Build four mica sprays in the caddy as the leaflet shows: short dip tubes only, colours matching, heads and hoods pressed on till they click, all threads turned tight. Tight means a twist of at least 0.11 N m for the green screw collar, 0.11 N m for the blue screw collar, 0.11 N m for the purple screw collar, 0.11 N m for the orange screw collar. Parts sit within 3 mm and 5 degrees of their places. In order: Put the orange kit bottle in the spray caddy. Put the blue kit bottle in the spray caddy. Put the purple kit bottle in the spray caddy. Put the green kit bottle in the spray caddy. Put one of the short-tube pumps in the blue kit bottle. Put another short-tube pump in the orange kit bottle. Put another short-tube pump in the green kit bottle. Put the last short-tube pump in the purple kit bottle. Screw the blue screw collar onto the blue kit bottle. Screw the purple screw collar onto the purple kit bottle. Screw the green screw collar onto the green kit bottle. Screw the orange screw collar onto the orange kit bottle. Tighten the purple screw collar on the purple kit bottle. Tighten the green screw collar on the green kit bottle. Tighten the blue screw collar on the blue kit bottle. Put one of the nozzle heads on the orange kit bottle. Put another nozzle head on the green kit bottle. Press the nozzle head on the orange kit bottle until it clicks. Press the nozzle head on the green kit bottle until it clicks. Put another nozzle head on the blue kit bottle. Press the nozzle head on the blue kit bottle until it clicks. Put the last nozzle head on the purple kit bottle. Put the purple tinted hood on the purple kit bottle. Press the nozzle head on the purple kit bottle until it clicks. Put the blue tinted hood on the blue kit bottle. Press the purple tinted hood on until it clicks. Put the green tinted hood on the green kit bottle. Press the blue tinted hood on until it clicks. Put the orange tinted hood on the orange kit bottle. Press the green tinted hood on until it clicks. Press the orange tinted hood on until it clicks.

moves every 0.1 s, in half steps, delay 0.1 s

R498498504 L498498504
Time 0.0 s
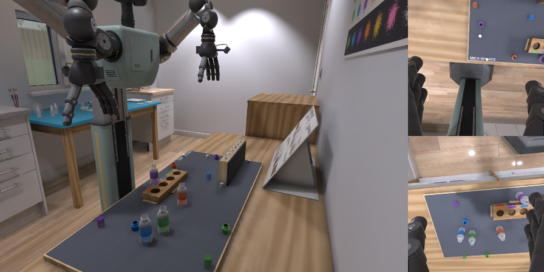C517 R422538413500600501539499592126t500425645i523574647m500574647r477574647e355441438 L505516515500600501461501408126t500576645i523426647m500426647r477426647e498430589

Li500498499r500498499
R498498502 Li500490495r500490495
Li500486493r500486493
Li500480489r500480489
Li500485491r500485491
Li500487491r500487491
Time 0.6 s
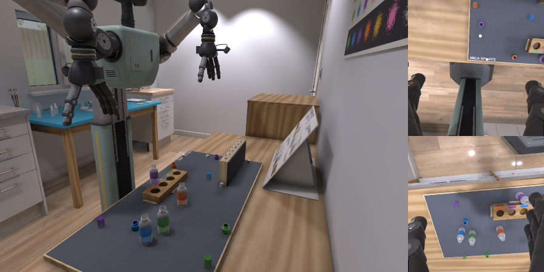C517 R422538413500600501539499592126t500425645i523574647m500574647r477574647e355441438 L505516515500600501461501408126t500576645i523409638m500426647r477409638e498430589

Li500491492r500491492
hold
hold
Ri500503499r500503499
Ri500511495r500511495 Li500499500r500499500
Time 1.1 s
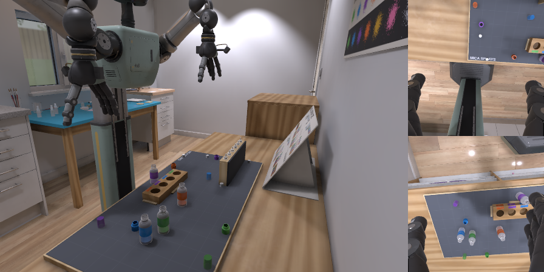C517 R422538413499600501539499592126t500425645i523574647m500574647r477574647e356441438 L505516515500600501461501408126t500576645i523398629m500426647r477398629e498430589

Ri500517491r500517491 Li500500501r500500501
Ri500521487r500521487 Li500500501r500500501
Ri500517489r500517489
Ri500512492r500512492
Ri500508494r500508494 Li500499499r500499499
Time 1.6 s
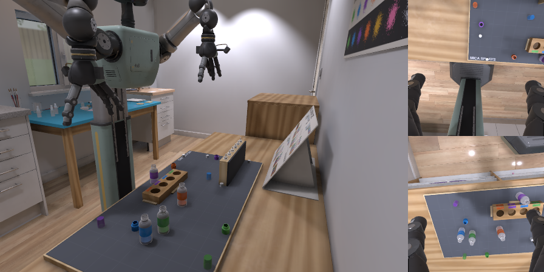C517 R422538413499600501539499592126t500424645i523597634m500574647r477597634e355441438 L505516515500600501461501408126t500576645i523398630m500426647r477398630e498430589

hold
hold
B500498500
B501492500
R498498502 B503483500
B505475501
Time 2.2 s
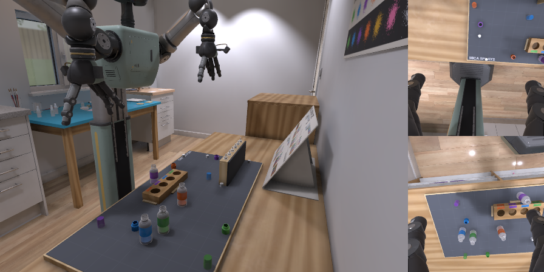C517 R421538411499600500539500592126t500424645i523603629m500574647r477603629e355441434 L505516513500600500461500408126t500576645i523399630m500426647r477399630e497430585

B506467501
B506461501
B507455501
L496498502 B508450501
B509446501
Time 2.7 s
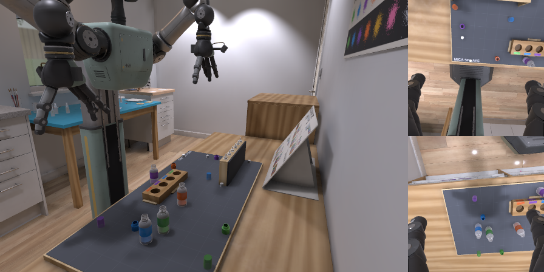C517 R417538391499600501539499592126t500424645i523603629m500574647r477603629e351441418 L500516493500600501461501408126t500576645i523399630m500426647r477399630e493430569

B509443501
B510440502
B510441502
B510442501
B509443501
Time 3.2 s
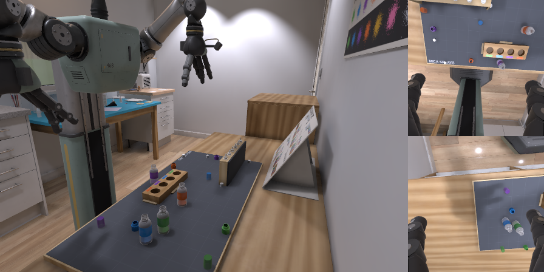C517 R410539359500600501538499592126t500424645i523603629m500574647r477603629e344441386 L493516461500600501462501408126t500576645i523399630m500426647r477399630e486430538

B509445501
B508449501
B507455501
B506461501
B506466501
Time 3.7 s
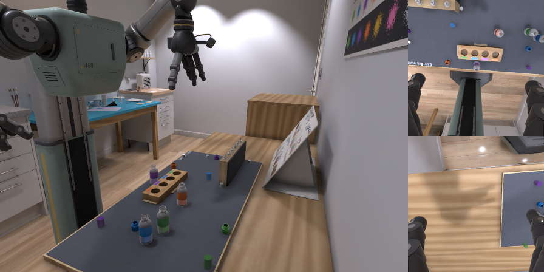C517 R403539329500600501538499593126t500424645i523603629m500574647r477603629e337441353 L486516432500600501462501407126t500576645i523399630m500426647r477399630e478430507

B505475501
B503482501
B501490500
hold
hold
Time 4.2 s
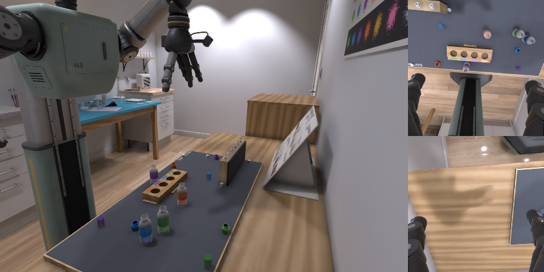C517 R402539321499600501538499593126t500424645i523603629m500574647r477603629e335441345 L484516424500600501462501407126t500576645i523399630m500426647r477399630e476430499

hold
hold
hold
hold
hold
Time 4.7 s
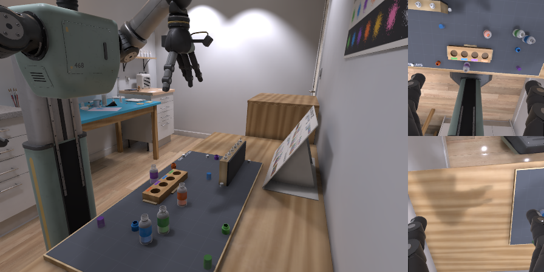C517 R402538321499600501538499593126t500424645i523603629m500574647r477603629e335441345 L484516424500600501462501407126t500576645i523399630m500426647r477399630e476430498

hold
hold
hold
hold
R498502502
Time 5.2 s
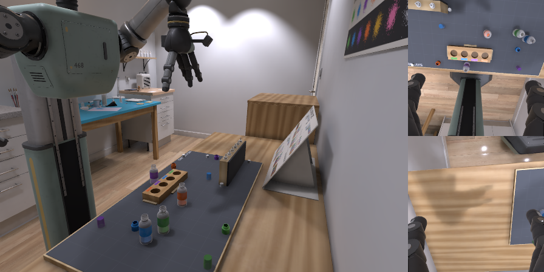C517 R402538321499600501538499593126t500424645i523603629m500574647r477603629e335441345 L484516425500600501462501407126t500576645i523399630m500426647r477399630e476430498

R498504504502500498500
R500508506504500496500
R502512508506498494500e489524491
R503516510508498492500e487534487
R505520512508498492500e487538485
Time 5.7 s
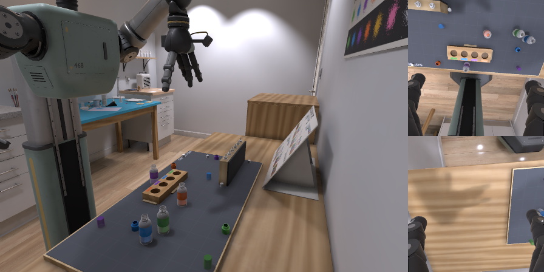C517 R402541322503600505537495593126t500424645i523603629m500574647r477603629e334444344 L484516425500600501462501407126t500576645i523399630m500426647r477399630e476430498

R509524516510496491500e489540485
R513530521511494489500e489548483
R519532525511492487500e489554483
R528534528513490485500e493558480
R534536534513488485500e499564478
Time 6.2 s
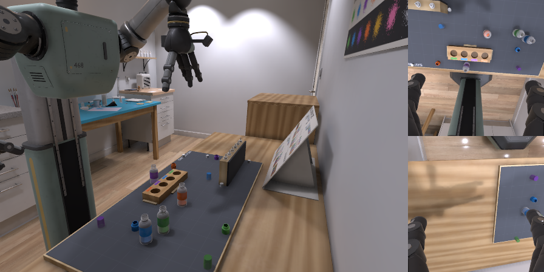C517 R407549327513598515530481593126t500424645i523603629m500574647r477603629e330455340 L484516425500600501462501407126t500576645i523399630m500426647r477399630e476430498

R540536538513486485500e505564478
R547536543513484483500e513568479
R555534551513482483500e521572477
R563530558513478483500e531570474
R570526562511474481500e543562476
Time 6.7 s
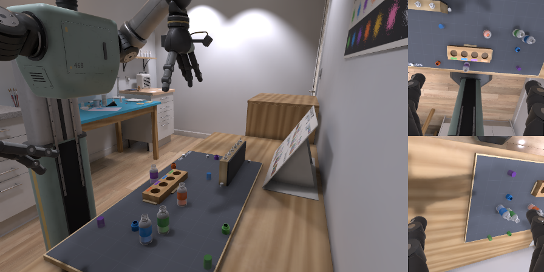C517 R421559339523592531512466593126t500424645i523603629m500574647r477603629e332473334 L484516424500600501462501407126t500576645i523399630m500426647r477399630e476430498

R574522566509472481500e553560477
R576514570507470482500e563554478
R574510574505468484500e571544480 Le500502496
R572504576501466484500e575532482
R572496576499462484500e587522483
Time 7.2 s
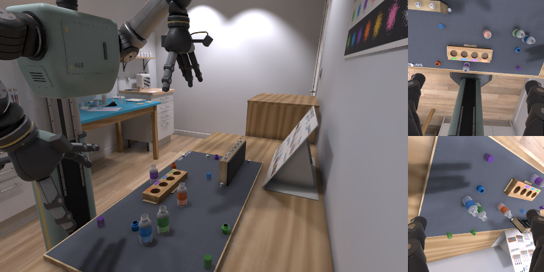C517 R444564360526585546475460588126t500424645i523603629m500574647r477603629e350490328 L484516424500600501462501407126t500576645i523399630m500426647r477399630e476430498

R560498573497460490500e592512489
R550498565494462492500e590500493
R543494560490462493500e588490497
R537492552488462493500e586476499
R532490542484464495500e584466503
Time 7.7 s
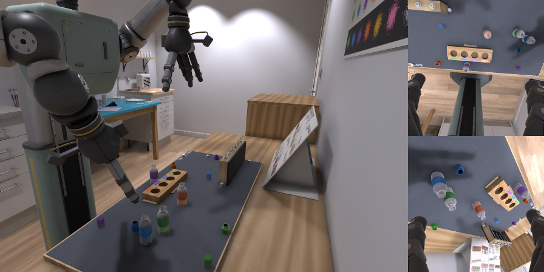C517 R456564376516586548444468576126t500424645i523603629m500574647r477603629e370490326 L484516424500600501462501407126t500576645i523399630m500426647r477399630e476430498

R528488530482466497500e579458507
R523488521480468497500e571452512
R521486513478470497500e565448516
R518486503478472497500e559444521
R516484495478474499500e553446523
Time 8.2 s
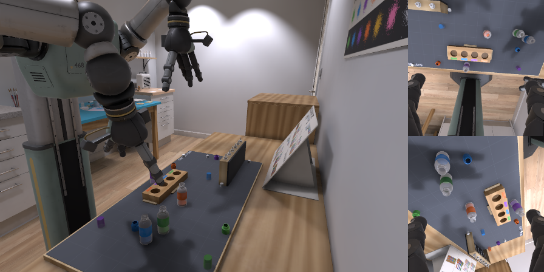C517 R463561381505594535422483559126t500424645i523603629m500574647r477603629e389478329 L484516424500600501462501407126t500576645i523399630m500426647r477399630e476430498

R513482489476478499500e548446525
R511480483476480499500e540444526
R509480479478482499500e534448526
R509478477480484501500e530452526
R507478478482488501500e523458525
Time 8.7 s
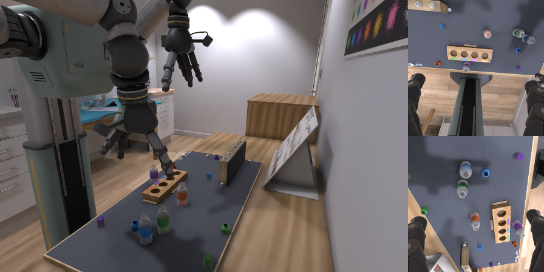C517 R467556374500599513410495544126t500424645i523603629m500574647r477603629e402460337 L484516425500600501462501407126t500576645i523399630m500426647r477399630e476430498

R507480480484490499500e517464521
R505482482486492499500e515468519
R503484486488494501500e515476517
R502488492490496501500e513484513
R500492496e509490510
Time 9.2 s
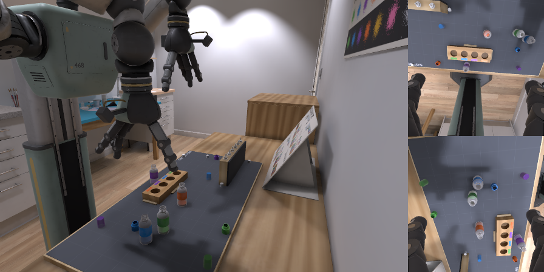C517 R469552369500600502408499538126t500424645i523603629m500574647r477603629e404453340 L484516424500600501462501407126t500576645i523399630m500426647r477399630e476430498

hold
hold
hold
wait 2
R496496506
hold
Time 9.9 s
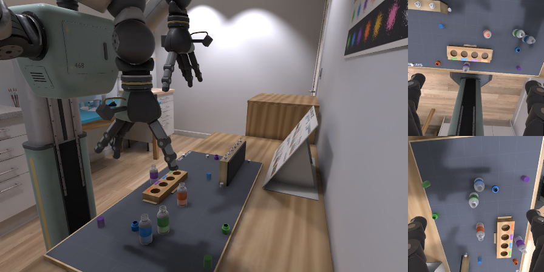C517 R469552368500600500407500538126t500424645i523603629m500574647r477603629e404452341 L484516424500600501462501407126t500576645i523399630m500426647r477399630e476430498

hold
hold
R500500502 L498502502
R500512502e506514502 L498512502e500514496
R498528502e506532502 L498528504e500532496
R498540502e506542502 L498540504e500544498
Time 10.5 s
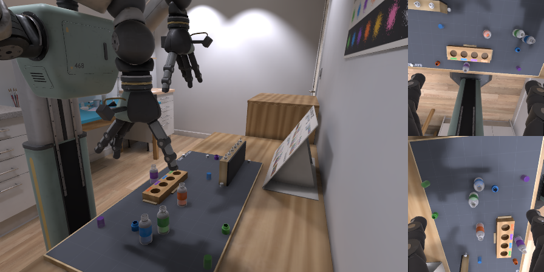C517 R469553368500600500407500538126t500424645i523603629m500574647r477603629e404453341 L484517424500600501462501407126t500576645i523399630m500426647r477399630e476431498

R498542504e506544502 L500542504e500546498
R498534504e504540502 L500536504e498540496
R498520502e504528502 L498522504e498528496
hold
hold
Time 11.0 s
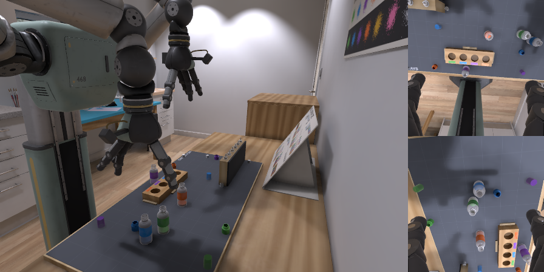C517 R469563368500600500407500538126t500424645i523603629m500574647r477603629e404463341 L484528425500600501462501407126t500576645i523399630m500426647r477399630e476442498

R498498504
L498500502
hold
R498500502t500503500m500497500 L498506500500492500500t500497500m500503500
R498504502t500507500m500494500 L500520498500476500500t500493500m500507500e499502490
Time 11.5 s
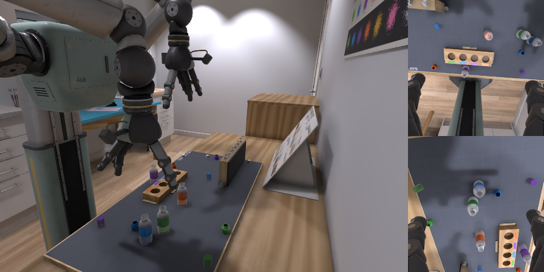C517 R469563368500600500407500538126t500425645i523603629m500574647r477603629e404463341 L484528424500600501463501407126t500575645i523399630m500426647r477399630e476442498

R498512504t500509500m500491500 L502540494500452500500t500491500m500510500e509518485
R498518504t500510500m500490500 L501564488500424500500t500490500m500510500e527546478
R498524504500500502500t500510500m500489500 L501582484498406502500t500490500m500510500e537566474
R498530506t500508500m500489500 L503586482498400502500t500492500m500510500e528560472
R496536506500500502500t500507499m500489499 L503588482500396502500t500493500m500511500e522560469
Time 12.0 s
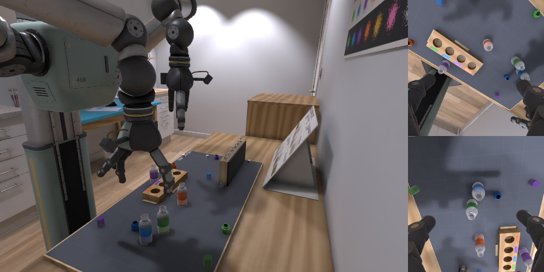C517 R468569369499600501407499538101t500439646i523603629m500557647r477603629e406466341 L485546420499600501535501406102t500561646i523399630m500442647r477399630e482453492

R494540506t500506499m500489499e516538495 L501586482500396502500t500494500m500511500e524570469
R492542506500500502500t500506500m500489500e516544493 L501586482500396502500t500494499m500511500e524578473
R494540506t500507500m500489500e516534497 L503588482500396502500t500493499m500511500
R498534506t500508500m500489500 L503588482502396502500t500492499m500511500
R498526506500500502500t500509500m500488500 L503584484502400502500t500492500m500512500
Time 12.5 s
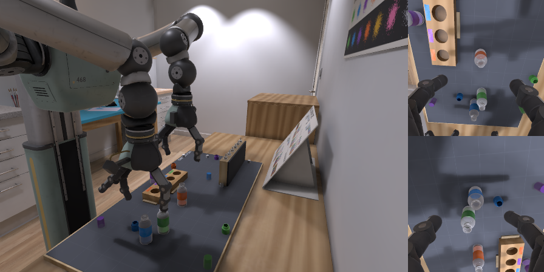C517 R467580370497600501407497537076t500447645i523603629m500541646r477603629e409474340 L486571414497600500598503478077t500552645i523399630m500458647r477399630e487474484

R496520504t500509499m500488500 L501572486500412500500t500491500m500512500
R496514504t500509499m500489500 L501552490500434500500t500491500m500511500
R496508504t500509500m500495500 L500532494500460500500t500491500m500505500
Rt500509500m500496500 L498512500500484500500t500491500m500504500
Rt500510500 Lt500490500
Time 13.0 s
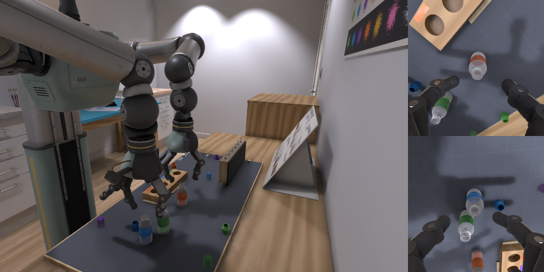C517 R467584370496600501407496538053t500458645i523603629m500529647r477603629e411476340 L486584411497600499595503530054t500542645i523399630m500470647r477399630e488486481

Rt500511500 Lt500489500
Rt500503500m500494499 Lt500497499i500499499m500507498r500499499
Rt500513497i500498502m500478493r500498502 Lt500487497i500501501m500522493r500501501
Rt500502500i500500499m500501500r500500499 Lt500498500i500499499m500499500r500499499
Rm500504501 L498496504t500498500m500497501
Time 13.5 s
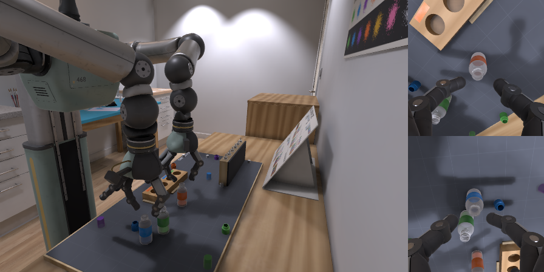C517 R467584370497600501407496538028t500470644i523602630m500516644r477602630e411476340 L486584411497600499595503530029t500530644i523399631m500484644r477399631e488487481

Rt500500501m500512503 Lt500500501i500498498m500488503r500498498
Ri500504496r500504496 Lm500494501
Ri500504496r500504496 Li500497497r500497497
hold
L498500502
L498510504500498500500
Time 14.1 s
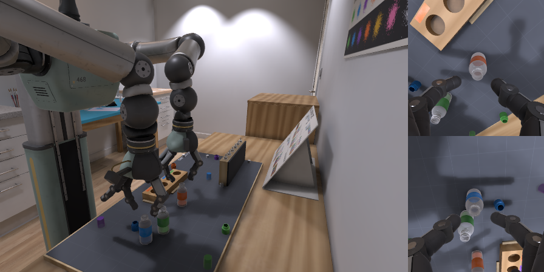C517 R467584370497600501407496538038t500471645i523599632m500527646r477599632e411476340 L486584411497600499595503530038t500529645i523400631m500473646r477400631e488486481

L500522508
Ri500504496r500504496 L500530506
L500534504498500500500
L498532504
Ri500504496r500504496 L500528504
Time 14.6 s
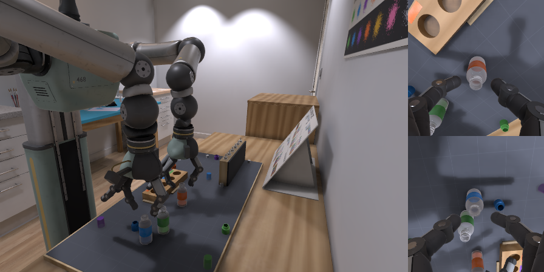C517 R467584370497600501407496538038t500471645i523599633m500527646r477599633e411476340 L486590412497600499595504531038t500529645i523400631m500473646r477400631e489491481

L500516502
hold
Ri500504496r500504496
hold
Lt500499500i500498498m500501500r500498498
Ri500504496r500504496 Lt500496500m500504500
L498498502t500495500
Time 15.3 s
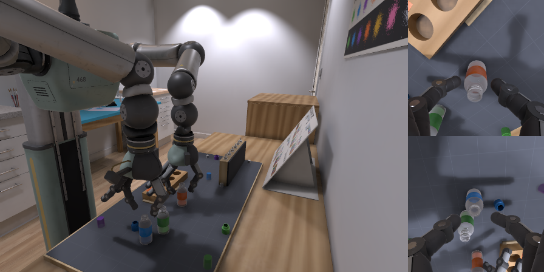C517 R467584370497600501407496538038t500471645i523598633m500527646r477598633e411476340 L486594412497600499595504531038t500528645i523400631m500473646r477400631e489493481

Lm500504500
Lt500496500m500504500
Ri500504496r500504496 L498498502t500496500m500504500
Lt500496500m500504500
Lt500499499m500503499
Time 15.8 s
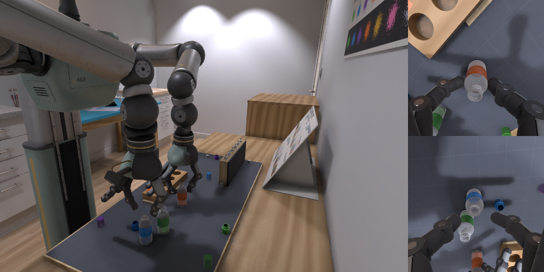C517 R467584370497600501407496538038t500471645i523598633m500527646r477598633e411476340 L486594412497600499595504531027t500523645i523400632m500478647r477400632e489493481

Lt500495498i500499499m500509497r500499499
Ri500504496r500504496 Lt500491497i500503502m500515495r500503502
Lt500490497i500506505m500515495r500506505
Lt500489497i500506505m500515495r500506505
L498500502i500504503r500504503
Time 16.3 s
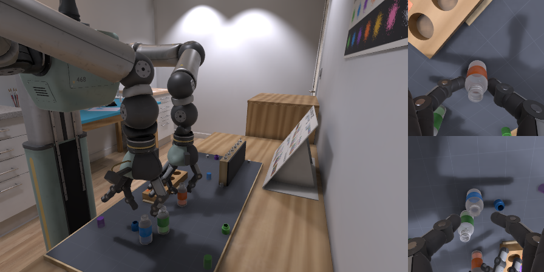C517 R467584370497600501407496538038t500471645i523597634m500527646r477597634e411476340 L486594412497600499595504531024t500522644i523407637m500480646r477407637e489493481

Ri500504496r500504496 Li500504502r500504502
L498496504i500503502r500503502
L498480504i500503502r500503502
L494462504500504500500i500505503r500505503
Ri500504497r500504497 L469448514500526500500i500504502r500504502e500456508
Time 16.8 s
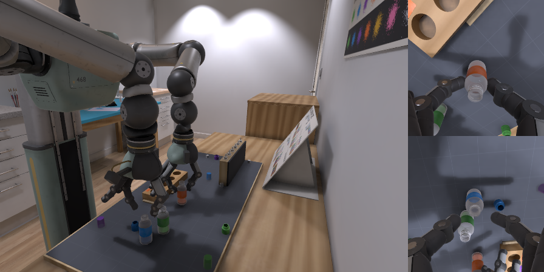C517 R467584370497600501407496538038t500471645i523597634m500527646r477597634e411476340 L486592412497600498595504531024t500522644i523411640m500480646r477411640e489492481

L439444526500552498500
L418460535500572498500i500503501r500503501
Ri500504496r500504496 L408480537500580500500i500504502r500504502
L428500530502564502500
Ri500504497r500504497 L455514519502540502500i500505502r500505502
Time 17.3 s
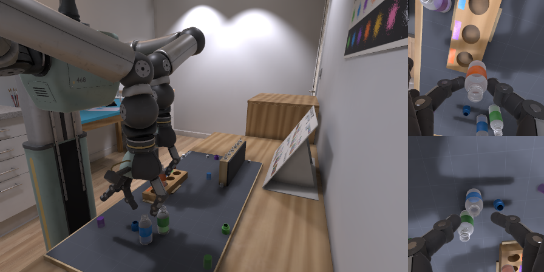C517 R467584370497600501407496538038t500471645i523600632m500527646r477600632e411476340 L467582419497600500597503475024t500522644i523417643m500480646r477417643e489481484

L478512509500518500500
hold
Ri500501499r500501499 L498498504500500502500
hold
hold
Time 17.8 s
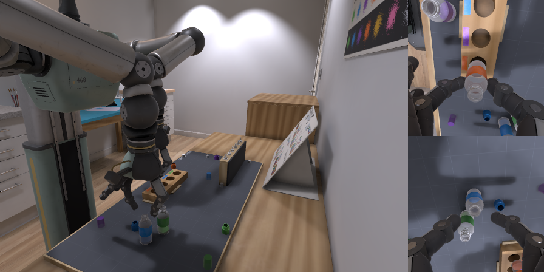C517 R467584370496600501407496538038t500471645i523603629m500527646r477603629e411476340 L463584421496600501593504463024t500522644i523422645m500480646r477422645e488481483

R498518500 L502510502498500498500
R498538496 L502520502
R498544498 L502526502
R500540500 L500528500
R500524502 L498526502
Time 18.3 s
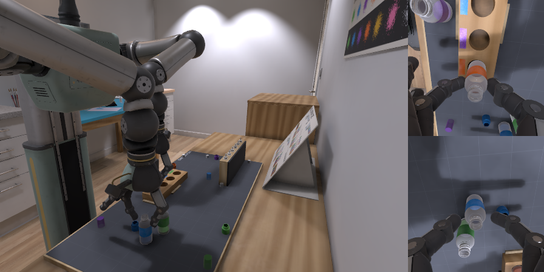C517 R467593370496600501407496537038t500471645i523602629m500527646r477602629e413482340 L464590420497600501593503462024t500522644i523422645m500480646r477422645e489485482

L498522504
L498516504
L500504502498500500500
hold
hold
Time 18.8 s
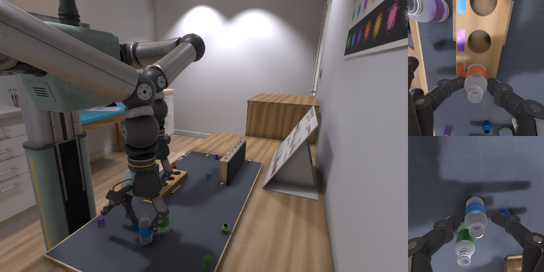C517 R467594370497600501407496537038t500471645i523602629m500527646r477602629e413482340 L464593420497600500593503462024t500521644i523422645m500480646r477422645e489487482

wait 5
Rt500503500m500497500 L498498502t500495499m500508498
R500500504t500504500m500496500 L498496502t500501500m500501500
Rt500504500m500496500 L498496502m500499500
R498500502t500504500m500496500 L500494502
Rt500504500m500496500 L500494504t500501500m500499500
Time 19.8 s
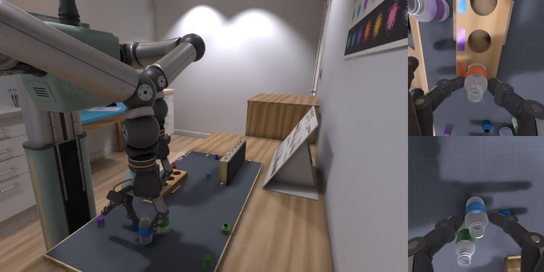C517 R467594370497600501407496537032t500474645i523602629m500524646r477602629e413482340 L464593420496600500593503462027t500523645i523422645m500479646r477422645e489487482

R498494502t500504500m500496500 L498492504
R498476504t500499500m500499500 L498476502t500505500i500498499m500496500r500498499
R498454504t500503499i500499501m500495498r500499501 L498456502t500505500i500488494m500495500r500488494
R498432506t500507498i500495504m500488496r500495504e490462503 L500434508i500486492m500496500r500486492e499456512
R499418514t500511497i500494505m500484495r500494505e490454507 L503420516i500486492r500486492e499446520
